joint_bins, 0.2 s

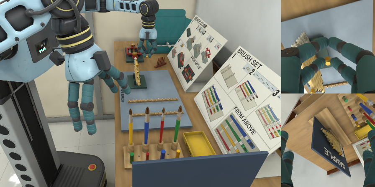R joints 113 79 -86 124 98 -99 -24, 410 -305 305, 26 0 -97, 33 94 9, 112, tips 19 -66 131, 19 66 131, -19 66 131, -19 -66 131. L joints 63 74 -61 111 83 -94 -146, 435 346 143, 1 1 -100, 100 0 1, 0, tips 19 7 130, 19 -7 130, -19 -12 131, -19 12 131. Torso joints 688. Base. Camera 532 -643 583, -11 81 -57, 99 14 2

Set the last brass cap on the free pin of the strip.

128 128 128 128 128 128 128 255 128 128 128 128 128 128 128 128 128 128 128 128 127 138 133 156 136 126 173 0 128 128 128 128 128 128 128 128 128 128 128 128 128 128 128 128
